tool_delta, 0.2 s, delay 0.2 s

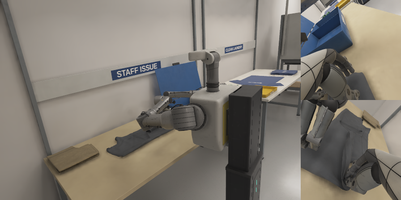R 43 714 1663, 6 100 4, -83 7 -55, 0, tips 18 48 132, 25 60 135, 7 59 135, -11 54 131. L 100 671 1524, -5 100 -6, -69 -8 -72, 44, tips 14 -21 134, 25 -81 135, 7 -81 135, -11 -82 131. Base. Camera 1549, -3 29 96, 99 11 0

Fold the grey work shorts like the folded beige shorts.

R500499501500500500500t502521490i498486494m499494497r500500500 L502471523501499499499t500500500i500501500m500500500r500501500 B500500500
